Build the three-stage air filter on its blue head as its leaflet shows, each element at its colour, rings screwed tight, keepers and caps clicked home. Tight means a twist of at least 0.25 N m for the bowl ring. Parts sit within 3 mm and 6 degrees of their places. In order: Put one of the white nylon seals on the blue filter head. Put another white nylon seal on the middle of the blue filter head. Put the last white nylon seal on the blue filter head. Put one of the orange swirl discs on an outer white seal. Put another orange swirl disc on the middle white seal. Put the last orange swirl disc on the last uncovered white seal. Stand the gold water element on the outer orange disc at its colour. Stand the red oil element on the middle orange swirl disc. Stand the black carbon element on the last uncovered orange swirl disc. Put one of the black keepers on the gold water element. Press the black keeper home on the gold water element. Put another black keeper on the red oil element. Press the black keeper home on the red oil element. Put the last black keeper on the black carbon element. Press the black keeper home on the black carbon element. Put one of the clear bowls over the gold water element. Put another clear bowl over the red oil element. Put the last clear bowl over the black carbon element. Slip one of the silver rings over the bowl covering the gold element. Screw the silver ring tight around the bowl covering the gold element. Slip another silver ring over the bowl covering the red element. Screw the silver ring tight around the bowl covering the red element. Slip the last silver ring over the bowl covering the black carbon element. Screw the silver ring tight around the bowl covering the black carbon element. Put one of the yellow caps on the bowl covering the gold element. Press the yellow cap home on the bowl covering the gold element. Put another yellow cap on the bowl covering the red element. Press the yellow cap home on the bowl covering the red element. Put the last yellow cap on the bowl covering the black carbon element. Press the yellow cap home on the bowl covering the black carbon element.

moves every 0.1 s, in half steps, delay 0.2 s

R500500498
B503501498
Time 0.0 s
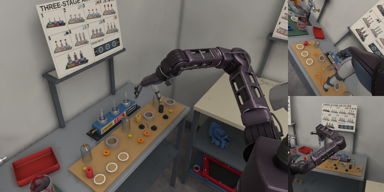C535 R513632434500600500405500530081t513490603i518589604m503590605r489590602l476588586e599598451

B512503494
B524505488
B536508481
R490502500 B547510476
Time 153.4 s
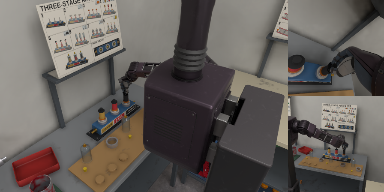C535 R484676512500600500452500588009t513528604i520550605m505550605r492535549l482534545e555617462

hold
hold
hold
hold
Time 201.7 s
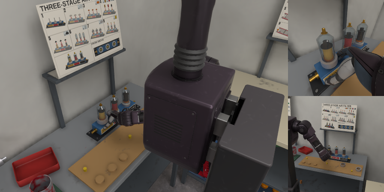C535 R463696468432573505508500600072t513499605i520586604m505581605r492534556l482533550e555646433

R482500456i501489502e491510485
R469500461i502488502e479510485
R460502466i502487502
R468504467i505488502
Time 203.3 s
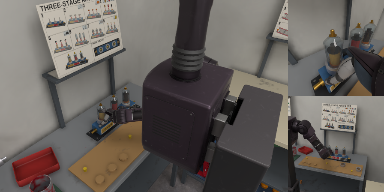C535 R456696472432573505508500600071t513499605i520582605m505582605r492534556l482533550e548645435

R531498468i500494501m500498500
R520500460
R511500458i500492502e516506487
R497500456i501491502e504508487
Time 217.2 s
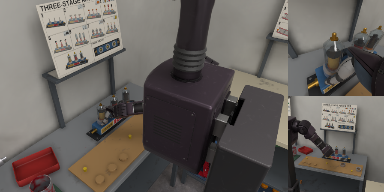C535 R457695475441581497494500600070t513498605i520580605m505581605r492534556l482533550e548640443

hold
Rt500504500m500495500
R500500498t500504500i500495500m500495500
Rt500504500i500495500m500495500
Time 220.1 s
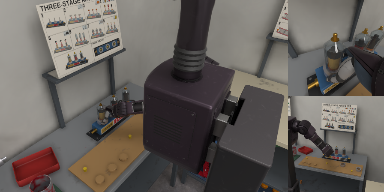C535 R457695475441581498496500600051t512505605i520569605m505569605r492535547l482535543e547640442

R501500496502526500500t507537491r500501499e481510483
R501500496502524500500
R500498498500498500500t509537492i497480496
hold
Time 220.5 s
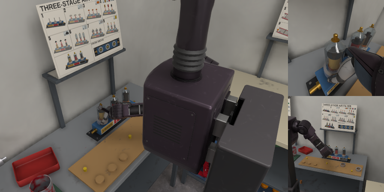C535 R456695475442581507513501599051t509505604i521569605m505570606r492536547l482535543e544643439

hold
hold
R500498498t508538491
hold
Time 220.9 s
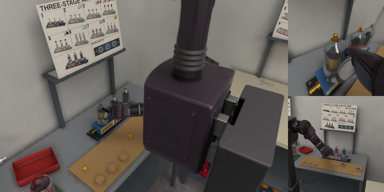C535 R457695475442581506511501599051t511505604i521569605m505569606r492536547l482535543e544642439

R500498498500510500500
R499498496500518500500
R499498496500516500500t509538491i497480496
hold
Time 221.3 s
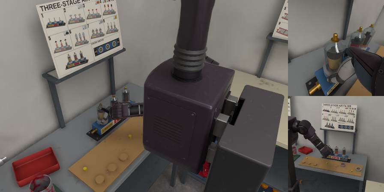C535 R457695475442581507513501599051t511505604i521569605m505569606r492536547l482535543e544643439

Rt512538491
hold
hold
Rt508524497i498488498m500488497
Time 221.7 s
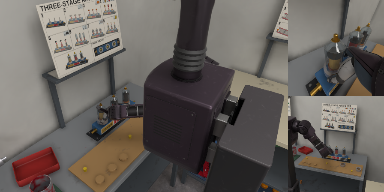C535 R456695475442581510519501598051t510505604i520569605m505569606r492536547l482535543e543644437

Rt501504500i500498500m500498500
Rt500498500i500502500m500502500
Rt500496500i500504500m500504500
Rt501493500i500507500m500507500r500499501l500500501
Rt502490499i499513499m500512499l501498502
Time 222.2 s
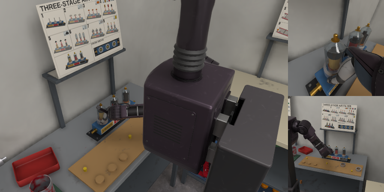C535 R457695475442581510519501598056t509503604i521571605m506571606r492536547l482535543e543644437

Rt502495500i499508500m500508500r500498505l500499504
Rt502499501r500499503l500499503
Rt502502501r500499503
Rt501502501m500499500r500499504l500500501
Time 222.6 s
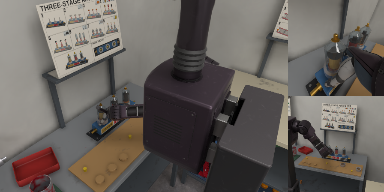C535 R456695475442581511520501598074t511495604i520582605m506581605r492535549l482533545e542644437

Rl500500501
Rt500501500r500500504
Rr500500502l501500501
Rl501500501
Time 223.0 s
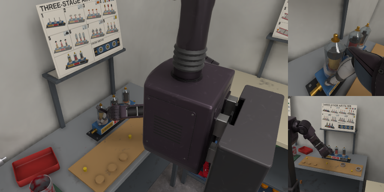C535 R456695475442581511520501598072t512497605i520581605m506581606r492533554l482533547e542644437

Rl500500501
R502498498l500500501
R509484494l500500501
R519464491l501500502
R526442487l500500501
R536426486
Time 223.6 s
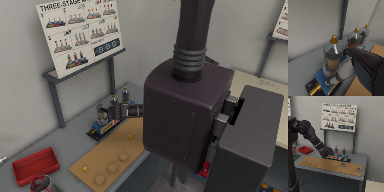C535 R458693474443581511520501598071t513497605i520581605m506581606r492533556l482533549e543644437

R542426487
R549436492
R560466508e561474524
R573500526500502500500e571468523
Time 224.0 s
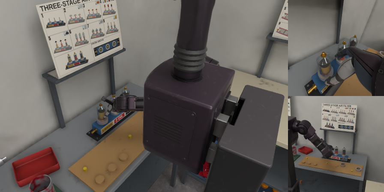C535 R466679472442581511520501598071t513497605i520581605m506581606r492533556l482533550e553641441

R586524540e578464517
R593536545e579462513
R595538547502502500500e575460512
R595538547
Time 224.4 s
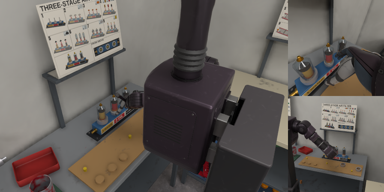C535 R481680478442581511521501598071t513497605i520581605m506581606r492533556l482533550e567635445

R595538547
R595538549
R591540548
R585540545500502500500e530476497
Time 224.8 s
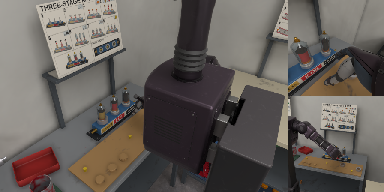C535 R499687487442581512521501598071t513497605i520581605m506581606r492533556l482533550e581627446

R564540532e517492493
R538536518e504508489
R515526506e498514490
R504510501
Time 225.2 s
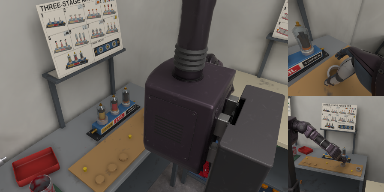C535 R517696496442581512522501598071t513497605i520581605m506581606r492533556l482533550e587623445

hold
hold
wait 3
R496498499
hold
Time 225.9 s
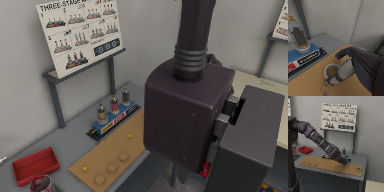C535 R518698497442581513522501597071t513497605i520581605m506581606r492533556l482533550e587624444

hold
hold
R498516498
R496530499t500504500i500496500m500496500
R496536499
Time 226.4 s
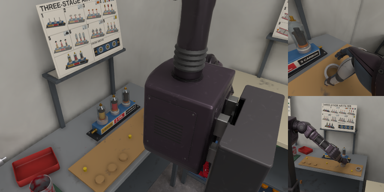C535 R518698497442581513522501597071t513497605i520581605m506581606r492533556l482533550e587624444

R498532498t500504500i500496500m500496500
R500522498t500504500i500496500m500495500
Rt500504500i500496500
Rt500504500i500496500m500495500
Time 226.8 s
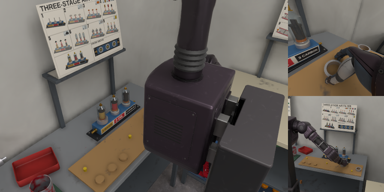C535 R518705497442581513522501597064t513501605i520577605m506578606r492533556l482533550e584630441

Rt500499500i500496500m500495500
Ri500496500m500495500
Ri500495500m500500499
Ri500496500
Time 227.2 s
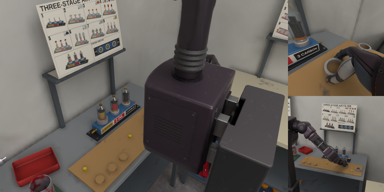C535 R518706497442581513522501597056t513504605i520573605m506573606r492533556l482533550e584631440

Ri500495500
Rt500505500i500499500m500496500
R498500498t501514500i500495499m499492499r500500498l501500499
Rt501523499i499492499m499489499l501500498
R498488498t501522499i499490499m500490498r500500497
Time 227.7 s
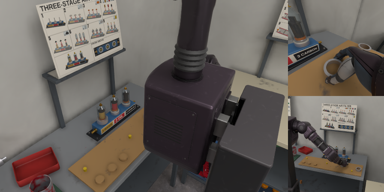C535 R518706497442581513522501597056t513501605i520569606m506572605r492533556l482533550e584631441

R498468498t501523498i499488499m500488498l500500498
R486446498r500500498l500500498e515460528
R469428499502496500500r500500498
R451420496500490500500m500489498r500500498l500500498
